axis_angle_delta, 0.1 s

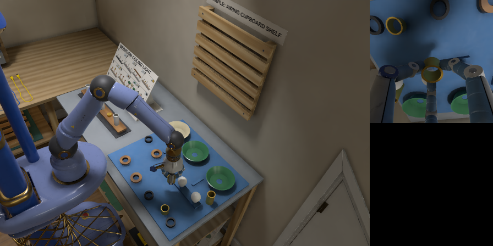R 407 -296 119, 0 -1 -100, 62 79 -1, 31, tips 0 -22 146, 21 12 146, -21 12 146. Base. Camera -52 -881 1200, 46 54 -70, 81 -58 8

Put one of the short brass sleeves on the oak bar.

position: 1.0 6.5 1.4; rotation: 0.05 0.03 1.00 8.0; gripper: 1.6; thumb: 0.0 1.5 -0.7; index: -1.9 -1.1 -1.0; middle: 1.8 -1.1 -0.9
base: 0.0 0.0 0.0
